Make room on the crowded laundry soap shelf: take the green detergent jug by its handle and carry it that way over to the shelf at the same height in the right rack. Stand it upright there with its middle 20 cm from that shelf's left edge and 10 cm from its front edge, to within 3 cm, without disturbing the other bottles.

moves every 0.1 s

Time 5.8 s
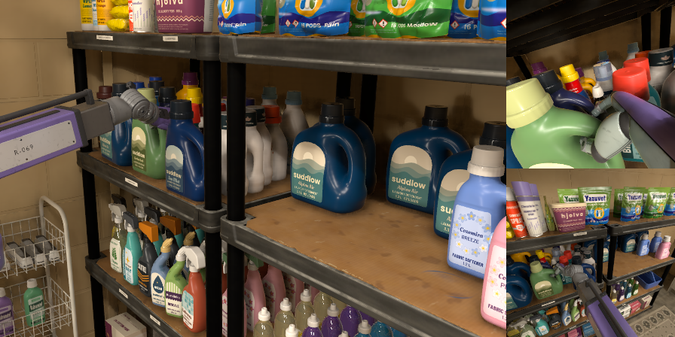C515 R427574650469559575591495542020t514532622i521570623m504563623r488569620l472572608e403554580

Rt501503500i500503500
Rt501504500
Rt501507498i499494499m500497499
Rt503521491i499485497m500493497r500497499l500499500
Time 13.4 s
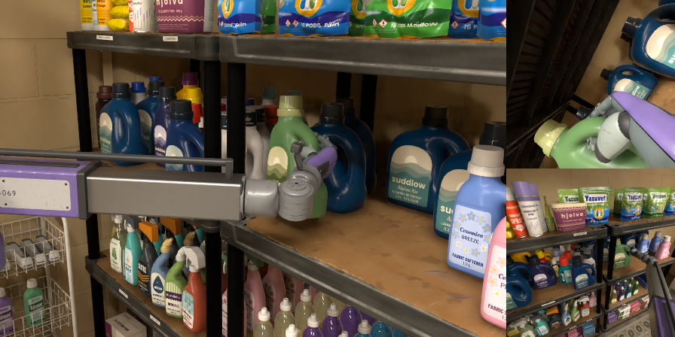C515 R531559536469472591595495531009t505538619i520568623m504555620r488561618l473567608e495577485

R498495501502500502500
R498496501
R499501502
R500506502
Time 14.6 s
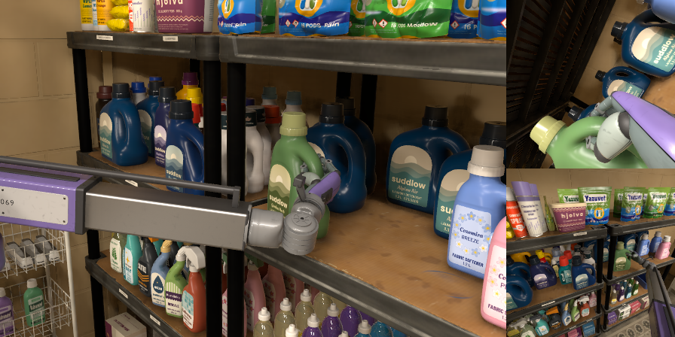C515 R533572530468467589595489530008t508538619i521569623m504555620r489562618l472567608e498591481

R499506496499500499500
Rt510529484i499478493m501498499l501498500
hold
hold
R501506497498499501500t504515494i499488498m500499500r500499500l500499500
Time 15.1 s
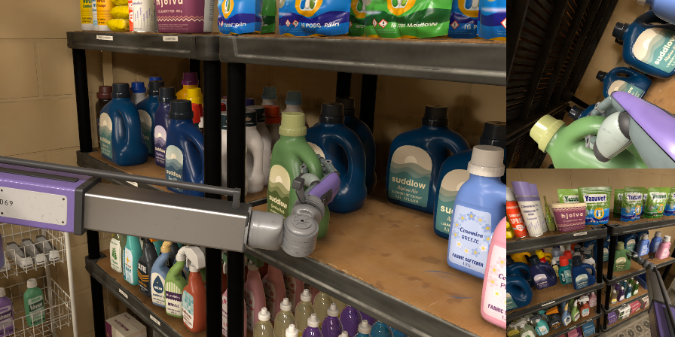C515 R533572530467468589595488530008t509539619i522569623m505554620r489562618l474567608e498592481

Rt499500500i500500501m499500500r499500500l499500500
R501506497498500501500t500499500r500501500l499501500
Ri500501500m500501500
R499502499t500499500m500502500r500501500l500502500
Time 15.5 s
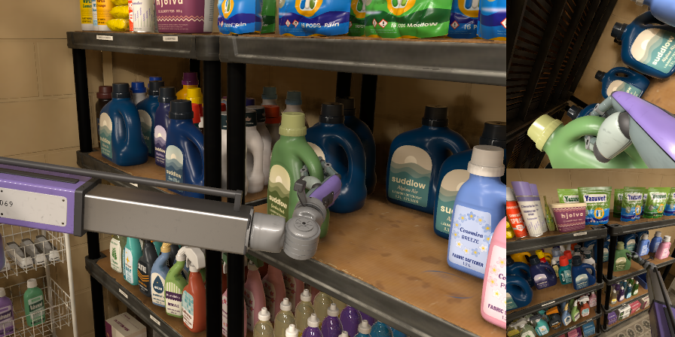C515 R533574529467469589594488531011t508537619i522572624m504555620r489563619l473568608e499593480

Ri500503500r500502500l500502500
Rt501494500i500507499m500506500r500506500l500506500
Rt503487502i500511499m500513502r500508500l500506500
Rt505484502i499508499m500516502r499513501l499512499
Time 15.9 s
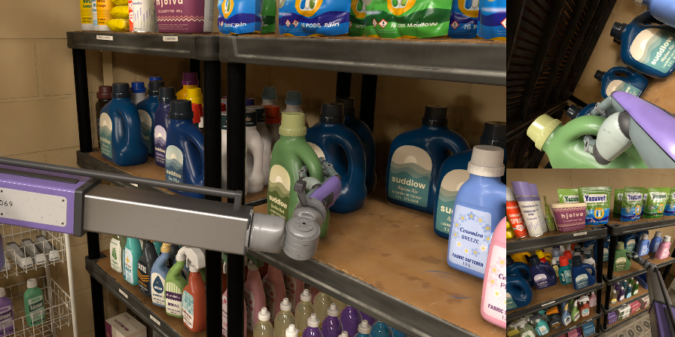C515 R533574529467469589594489531023t509532620i522578624m504561620r489569619l473574608e498593480

Rt505484502i499507499m500517502r499513501l499513497
Rt503486501i500507500m500515501r499513501l500512497
Rt502488501i500508500m500513501r499511500l500510497
Rt501492500r500506500l500503499
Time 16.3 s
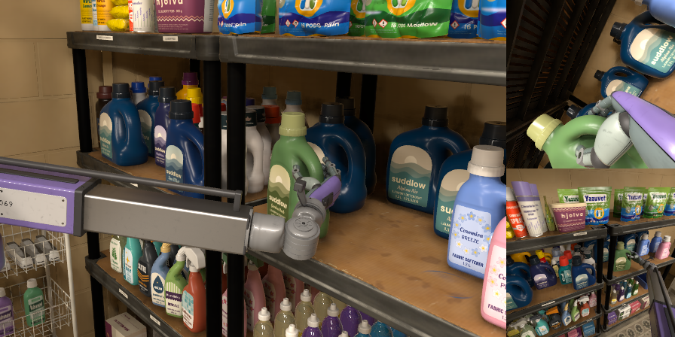C515 R533574529467469589594489531056t514513622i521588623m504581623r488584620l473588604e498593480

Ri500501500m500505500l499500500
Ri500499500l499498501
Ri500498500
Ri500498500
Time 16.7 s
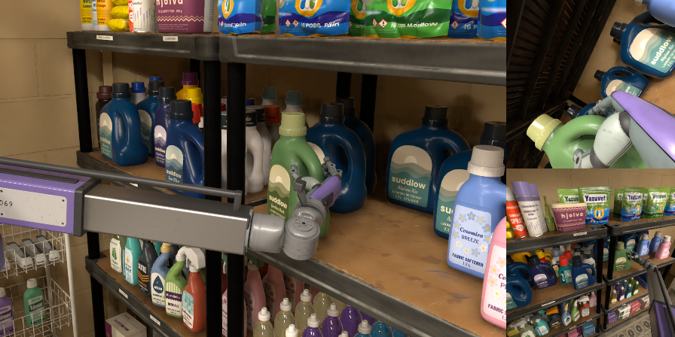C515 R533574529467469589594489531063t515509622i521589623m504586623r488587620l472588605e498593480

Ri500497500
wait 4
R498499502
hold
hold
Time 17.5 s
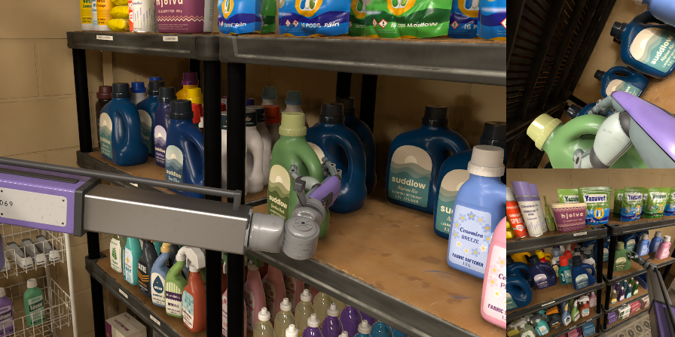C515 R533574530467469589594489531061t515509622i521586623m504586623r488587620l472588605e498593480

hold
R502497494
R505496486
R509495476
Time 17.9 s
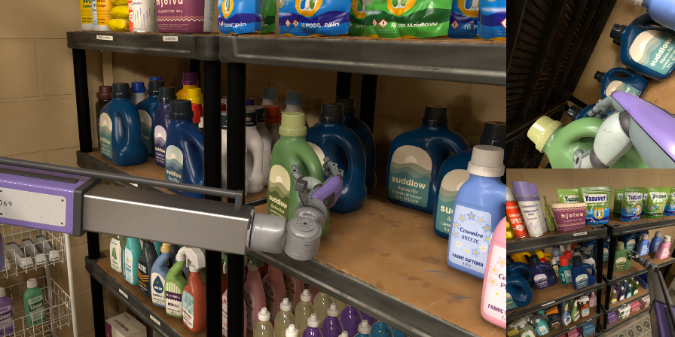C515 R534573527467469589594489531061t515509622i521586623m504586623r488587620l472588605e499592478

R510494468
R501493462
R488492458
R474492459
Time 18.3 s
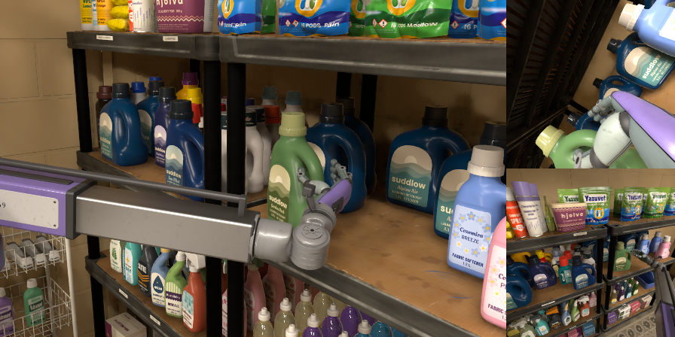C515 R535571512467469589595489531062t515509622i521586623m504586623r488587620l472588605e500590464

R466493461
R465493464
R469494468
R476495476
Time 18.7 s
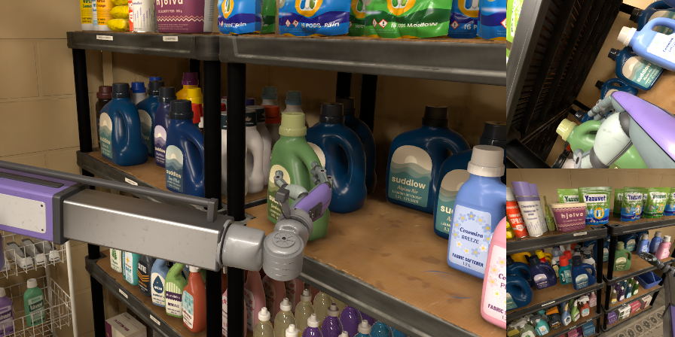C515 R521568496468469589595489530062t515509622i521586623m504586623r488587620l472588605e487588451

R483496484
R491497492
hold
R499499501
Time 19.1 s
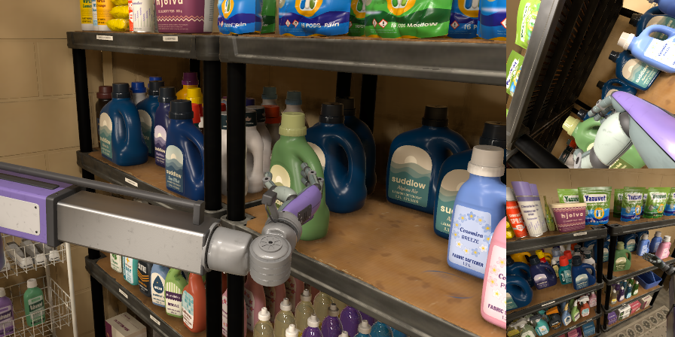C515 R517568491467469589595489531062t515509622i521586623m504586623r488587620l472588605e483587447

hold
hold
hold
hold
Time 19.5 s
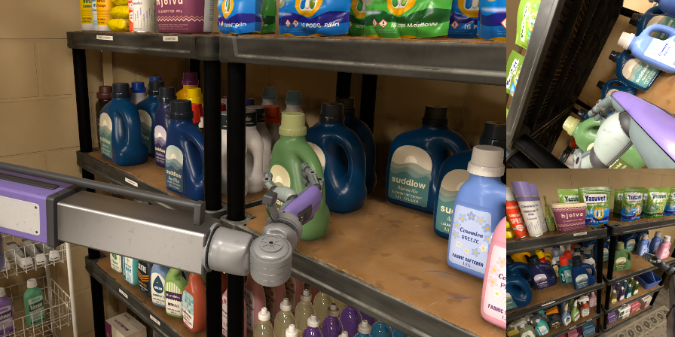C515 R517568491467469589594489531062t515509622i521586623m504586623r488587620l472588605e483587447

R499499502
hold
hold
